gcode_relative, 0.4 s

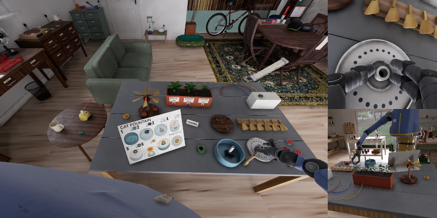R 841 -353 824, 60 18 -78, 55 -80 25, 29, tips 0 -26 177, 15 25 178, -15 26 178. Base. Camera 123 32 1714, 56 35 -75, 52 -86 -1

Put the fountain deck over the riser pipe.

G91 G1 X0.0 Y0.0 Z0.0 A0.0 B0.0 C0.0 S19.7
M100 (thumb) 0.0 5.7 -0.4
M100 (index) 0.0 -4.4 -0.1
M100 (middle) 0.0 -4.6 0.4
